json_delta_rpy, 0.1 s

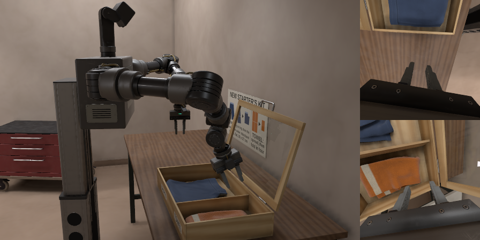R 549 -211 203, 37 8 -93, 91 19 38, 50. L 356 339 265, 0 0 -100, -100 -2 0, 30. Base. Camera 293 -1403 717, 4 98 -22, 100 -4 -1

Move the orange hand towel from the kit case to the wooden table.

{}
